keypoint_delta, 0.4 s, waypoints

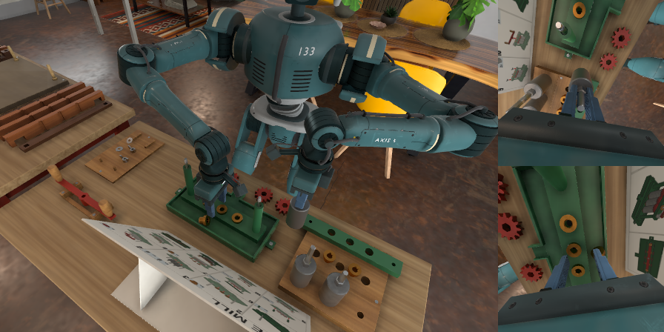R -60 605 436, 0 100 0, -47 0 -88, 46. L 148 507 388, -1 100 -1, 43 1 90, 16. Base. Camera 1475, 3 72 70, 100 -5 0

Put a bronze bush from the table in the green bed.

R488498492460500507538499493 L500496501493500485506500513 B500500500
